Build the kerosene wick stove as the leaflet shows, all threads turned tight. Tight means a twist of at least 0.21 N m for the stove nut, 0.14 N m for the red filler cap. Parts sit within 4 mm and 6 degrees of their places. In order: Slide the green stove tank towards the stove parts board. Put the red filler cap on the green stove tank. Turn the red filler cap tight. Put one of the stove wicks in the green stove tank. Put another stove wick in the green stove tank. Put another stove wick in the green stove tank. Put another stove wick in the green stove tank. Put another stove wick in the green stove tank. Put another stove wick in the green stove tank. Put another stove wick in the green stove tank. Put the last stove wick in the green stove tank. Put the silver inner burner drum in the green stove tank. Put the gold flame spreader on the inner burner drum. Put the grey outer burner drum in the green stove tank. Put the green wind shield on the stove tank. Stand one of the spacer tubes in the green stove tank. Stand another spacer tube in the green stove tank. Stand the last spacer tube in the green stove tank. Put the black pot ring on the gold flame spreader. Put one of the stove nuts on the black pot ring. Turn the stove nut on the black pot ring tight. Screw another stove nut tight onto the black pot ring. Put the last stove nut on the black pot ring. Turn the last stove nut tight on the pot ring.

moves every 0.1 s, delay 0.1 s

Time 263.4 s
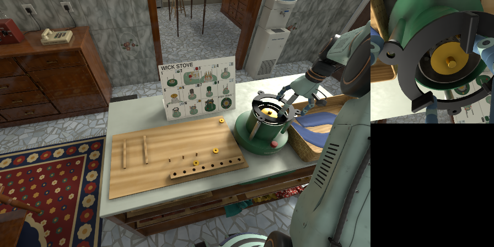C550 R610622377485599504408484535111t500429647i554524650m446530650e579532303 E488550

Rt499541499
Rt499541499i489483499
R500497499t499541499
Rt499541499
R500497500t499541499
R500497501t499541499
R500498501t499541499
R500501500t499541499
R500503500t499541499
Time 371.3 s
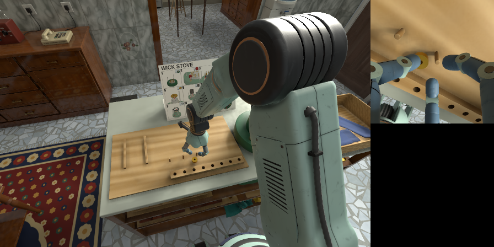C550 R514661347499600501591500542032t500474646i521512646m480511645e533528300 E488550

R498501494500477501500
R498501495500481501500m499501500
R499501496500486500500
R500501497500493500500
R500500499500498500500
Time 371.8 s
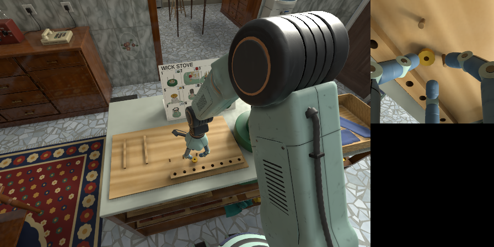C550 R513662344499600500572501569038t500473646i524513647m477513647e532527300 E488550

hold
hold
R500505497
R500510495500500499500
R500516495
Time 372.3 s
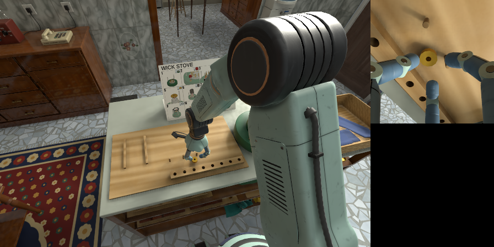C550 R513664343500600500571500570038t500473646i524513647m477514647e532528301 E488550

R500520497t500504500i496498500m504498500
R500518498t500503499i495498498m504497498
R500512499t500504500i495498500m504498500
R500505500t500504500i495498500m504498500
hold
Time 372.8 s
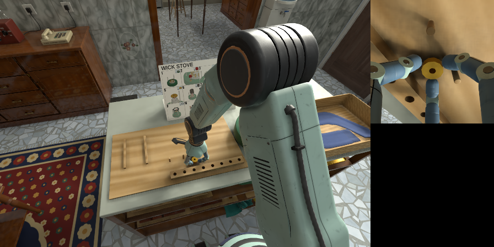C550 R513672342500600500571500571028t500477646i519511647m481511646e530532305 E488550

Rt500504500i496498500m503498500
Rt500504500i496497500m504497500
Rt500499500i499499500m500499500
Rt500504498i494496497m506496497
Rt500508496i488493493m511494494
R500499500t500512494i485492491m515492491
R500491500m514492492
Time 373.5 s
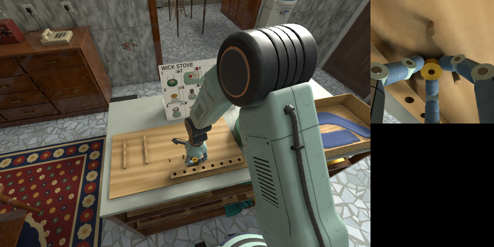C550 R513672342500600500571500571022t500480646i516509646m483509646e530532305 E488550

R501481500500499500500i486493493
R505470502500498500500t500510496
R512463504499496500500
R521463506499487500500
R528467508500478500500
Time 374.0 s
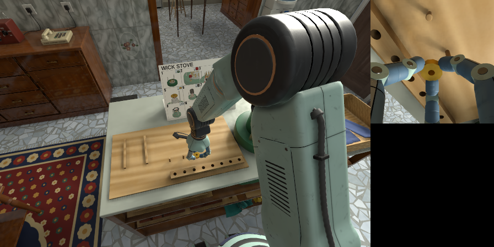C550 R516660343500600500568500573021t500481646i515508646m483509646e534525298 E488550

R531472509500475500500
R531475509500474500500
R531476510500473499500
R531477510500473499500
R532478509500472500500
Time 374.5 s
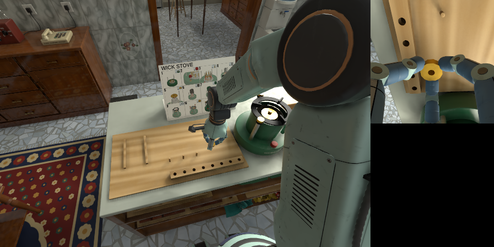C550 R532644347500600500529500596021t500481646i515508646m483509646e544518289 E488550

R532478509500473500500
R531478509499473499500
R531478509499473499500
R531478509500473500500
R531478509500473500500
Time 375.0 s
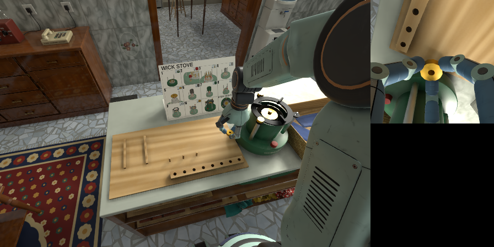C550 R551631352500600500473500596021t500481646i515508646m483509646e551515284 E488550

R531478509500473499500
R532478509500473499500
R532478509500473500500
R532479509500473500500
R531484509500473500500
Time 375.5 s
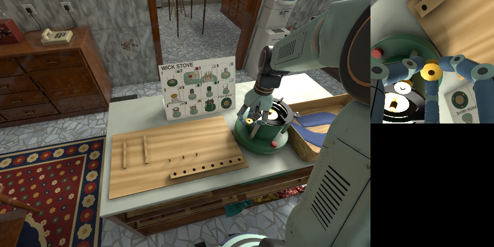C550 R568618357500600500430500571021t500481646i515508646m483509646e556514283 E488550

R531490509500473499500
R531495509500473499500
R531499509500473500500
R531500509500473500500i486494493
R532500509500473500500
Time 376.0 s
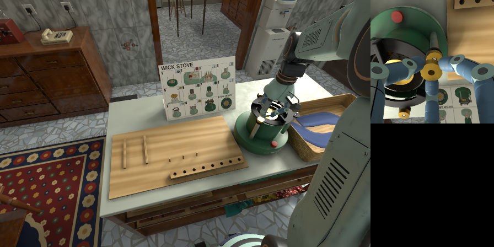C550 R585614362500600500404500528021t500481646i515508646m483509646e562517288 E488550

R531499509500473500500
R531500509500474500500
R532501509501473500500
R531502508501473500500
R530504509500473499500
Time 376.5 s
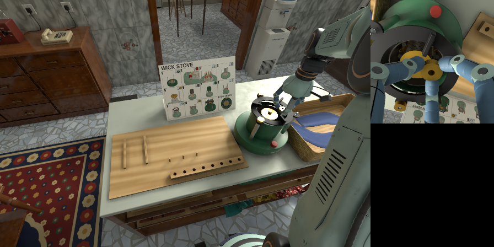C550 R602615367499600500403499478021t500481646i515509646m483509646e569522294 E488550

R531507509500474499500
R532508509500477500500
R531508509501480500500
R525507507501488500500
R518505505t500509496i489495494m512494494
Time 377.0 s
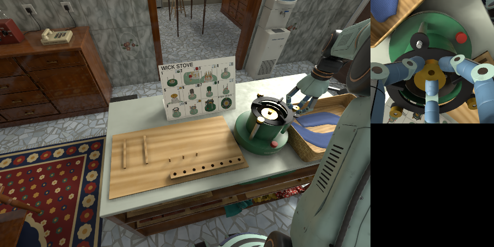C550 R618618371499600500419499441021t500481646i515509646m483509646e577529300 E488550

R509502503t500508497i490496496m511495495
Rt500507497i491497496m510495496
hold
hold
hold
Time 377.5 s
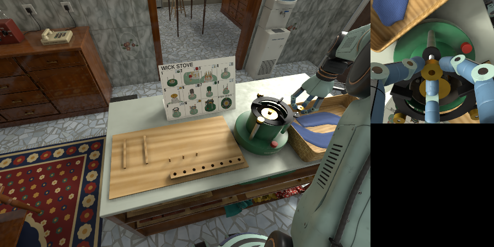C550 R623619373499600500421500438022t500481646i515510646m483510646e580531302 E488550

R500500500
R500501500
R500502500
R500504500
R500505500
R500505500
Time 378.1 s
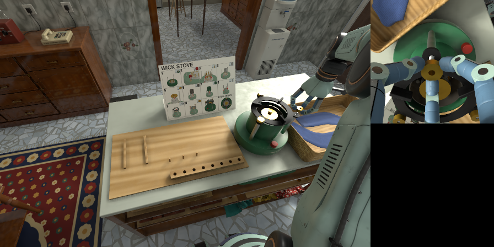C550 R623621373499600500421500438022t500481646i515510646m483510646e580532302 E488550

R500505500
R500506500
R500506500
R500506500
R500506500
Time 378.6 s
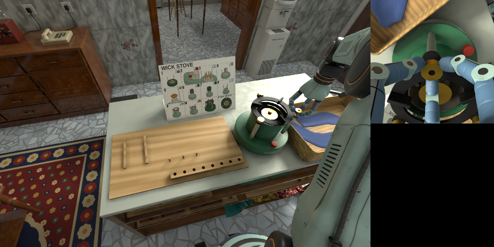C550 R623623373499600501421500438022t500481646i515510646m483510646e580532303 E488550

R500505500
Rm511494495
Ri489495495m512493494
Rt499509497i488494494m514493493
Rt499510496i486493493m515492492
R500502500500507500500t499510496
R500502500500529500500t499510496
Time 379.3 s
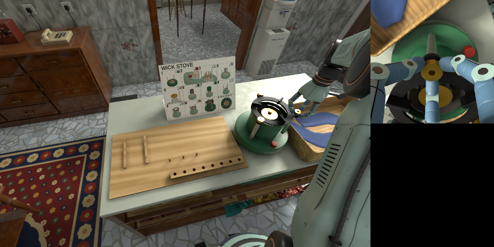C550 R623625373499600501421500438021t500481646i515509646m483510646e581533303 E488550

R500501500500549499500
R500501500500558499500
R500502500500559500500
R500501500500559500500
R500501500500559500500
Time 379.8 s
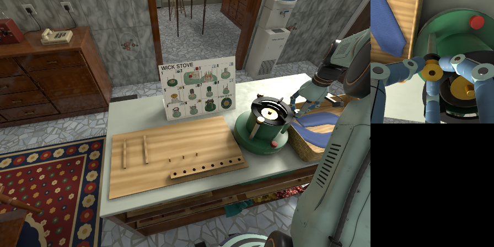C550 R623625373500600501404500527021t500482646i516509646m484511646e580532303 E488550

R500501500500559500500
R500501500500558500500
R501501500499558500500
R501501500499558500500i485495493m514490492
R501501500500558499500
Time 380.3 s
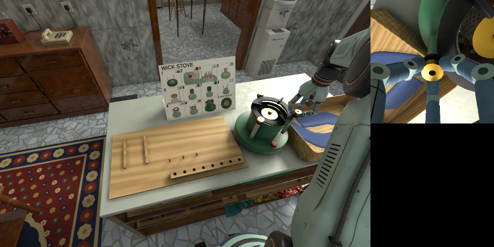C550 R623625373500600500480500598021t500482646i516509646m484511646e580533304 E488550

R501501500500559499500
R501501500500559500500
R501501500500559500500
R501501499500559499500
R501501499500559499500
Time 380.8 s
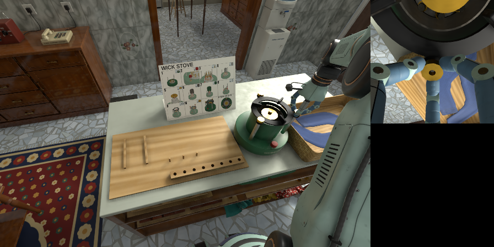C550 R623625373500600500579500562021t500482646i516509646m484510646e580533304 E488550

R501501499500558500500
R501501499500559500500
R501501499500559499500
R501501499500558499500
R500501498500559500500
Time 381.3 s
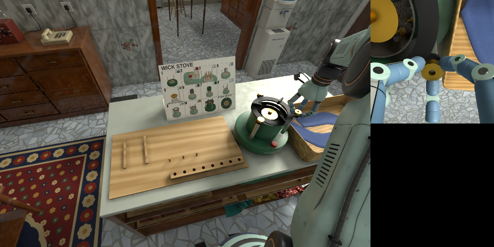C550 R623625373500600500595500469021t500482646i516509646m484510646e581533304 E488550

R500501498500559500500
R500501499499559500500
R500501499499559500500
R500501499500558499500
R500501499500552499500t500506497i490497496m509493495
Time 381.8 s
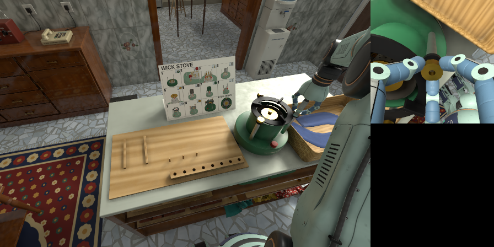C550 R623625373499600500505500400021t500481646i516509646m484510646e581533304 E488550

R500501499500530500500t500502499i498499499m502498499
Rt500499500i501501500m499501500
Rt500497500i503502500m498502500
hold
R499500500500500500500m499501500
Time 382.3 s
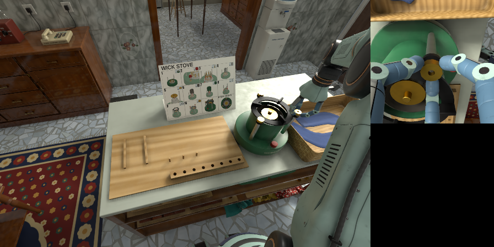C550 R623625373499600500468500405026t500479646i518510646m482511646e581533303 E488550

R500500500500493500500
R500500500500471500500
R500500501500450500500
R500499501500442500500
R500500500500440500500i501501500
